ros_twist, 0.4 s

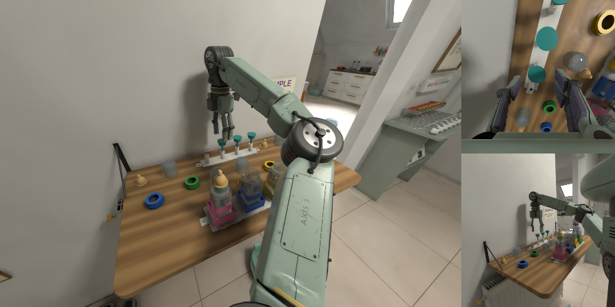R 746 215 130, -1 0 -100, -55 -84 1, 60. Base. Camera 241 26 406, 79 24 -57, 29 -96 0

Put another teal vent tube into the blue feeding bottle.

twist: {linear: {x: 0.003, y: 0.000, z: -0.004}, angular: {x: 0.00, y: 0.00, z: 0.00}}
gripper: {position: 0.060}
cmd_vel: {linear: {x: 0.000, y: 0.000}, angular: {z: 0.000}}
